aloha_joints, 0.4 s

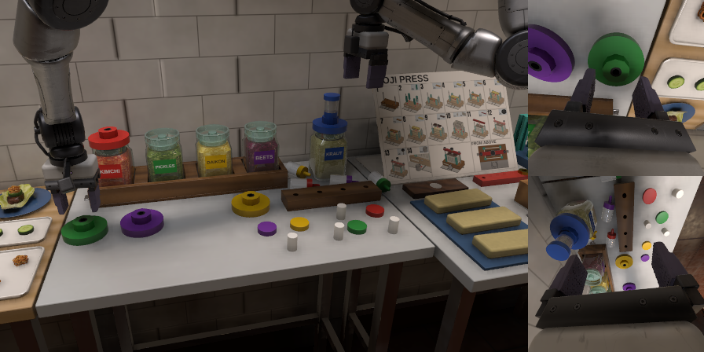R joints -28 -1 -38 137 -18 -114 -53, 160 -60 299, -1 1 -100, -98 17 1, 94. L joints 8 60 -57 65 75 -38 -20, 281 577 74, 0 0 -100, 34 94 0, 55. Torso joints 653. Base. Camera -581 598 515, 79 -43 -44, -47 -88 0
[0.144, 1.056, -0.987, 1.129, 1.304, -0.664, -0.356, 0.58, -0.482, -0.017, -0.663, 2.389, -0.322, -1.988, -0.930, 1.00, 0.653, 0.000, 0.000, 0.000]

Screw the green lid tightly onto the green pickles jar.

[0.157, 0.993, -0.983, 1.027, 1.327, -0.651, -0.429, 0.58, -0.481, -0.017, -0.664, 2.389, -0.322, -1.988, -0.930, 1.00, 0.653, 0.000, 0.000, 0.000]
